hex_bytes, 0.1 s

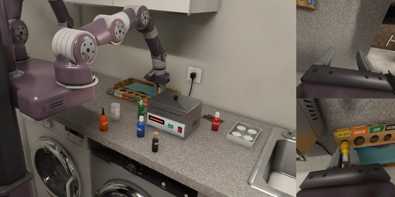R 86 493 1211, 9 98 16, -85 0 53, 27. L -414 385 1300, 0 100 0, -58 0 -81, 70. Base. Camera 579, 2 40 92, 100 -5 0

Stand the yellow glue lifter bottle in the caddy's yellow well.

80380080F800800800BDF800800800800800800400800800800
